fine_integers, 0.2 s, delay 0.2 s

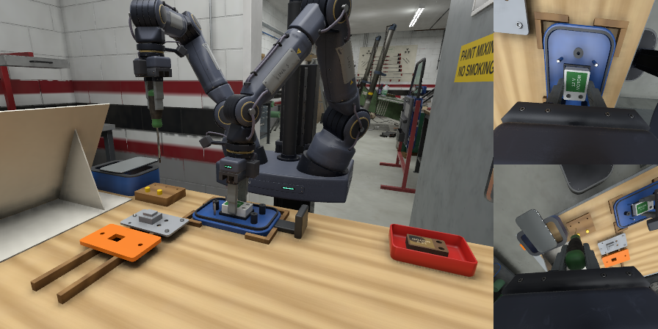R 378 -269 1141, 1 0 -100, 33 94 0, 29. L 427 2 920, 4 -3 -100, -100 0 -4, 43. Base. Camera 982 274 1198, -88 -39 -28, -41 91 1
37826,-26898,114148,5279,30870,-8,2876,42683,228,91953,-22205,22121,-859,4299,0,0,0

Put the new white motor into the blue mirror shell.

37802,-26878,114208,5280,30866,-6,0,42821,104,91613,-22304,22212,-97,3312,-11,-1,0
